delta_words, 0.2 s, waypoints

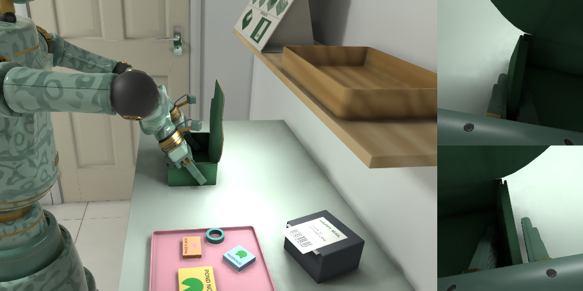R -32 538 904, 60 79 -8, 12 -18 -98, 31. L -57 540 1114, 60 80 8, 12 1 -99, 9. Base. Camera 1366, 1 43 90, 100 -3 0

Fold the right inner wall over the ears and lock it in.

R right 1 down 2 near 1 tipright 1 L down 1 tipaway 0 close 9 B500500500
